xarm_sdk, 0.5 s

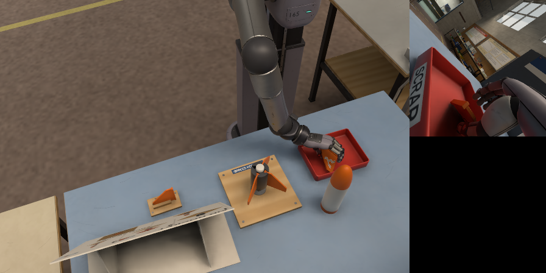R 445 22 797, 32 39 -86, 44 75 50, 42, tips 13 11 105, 18 66 106, 4 64 106, -11 65 102. Base. Camera 994 -426 1780, -60 6 -80, 21 97 -8
arm.set_servo_cartesian([445.4, 22.3, 797.2, 149.8, 3.8, 147.3])
arm.set_gripper_position(442)
arm.move_thumb(12.8, 10.5, 104.6)
arm.move_index(17.7, 65.7, 105.7)
arm.move_middle(3.6, 64.5, 105.7)
arm.move_ring(-10.7, 65.5, 101.8)
base.move(0.0, 0.0, 0.0)

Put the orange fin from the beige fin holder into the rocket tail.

arm.set_servo_cartesian([436.4, 11.3, 797.7, 149.8, 3.8, 147.3])
arm.set_gripper_position(448)
arm.move_thumb(12.8, 9.8, 104.5)
arm.move_index(17.5, 65.8, 104.9)
arm.move_middle(3.6, 65.3, 105.9)
arm.move_ring(-10.6, 66.1, 101.7)
base.move(-0.1, 0.0, 0.0)
